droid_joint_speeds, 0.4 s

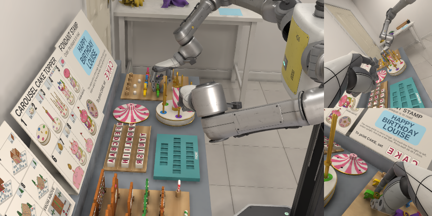R joints 67 73 -86 115 -154 35 -90, 604 -228 938, 19 24 -95, 96 14 23, 5, tips 16 35 134, 17 65 136, 7 47 80, -11 44 71. L joints 91 101 -114 115 -12 42 82, 489 299 1138, 9 -33 -94, -25 91 -34, 0, tips 27 -85 102, 31 -119 131, 5 -44 70, -10 -41 63. Torso joints 786. Base. Camera 560 1314 1768, 1 -86 -51, -100 -3 3

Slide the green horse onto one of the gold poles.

[0.00, 0.00, 0.00, 0.00, 0.00, 0.00, 0.00, 1.00, 0.001, 0.007, -0.004, 0.001, -0.010, -0.006, 0.000, 0.000, -0.009, 0.000, 0.000, -0.008, 0.00, 0.00, 0.00, 0.00, 0.00, 0.00, 0.00, 1.00, 0.000, 0.000, 0.000, 0.000, 0.000, 0.000, 0.000, 0.000, 0.000, 0.000, 0.000, 0.000, 0.000, 0.000, 0.000, 0.000]
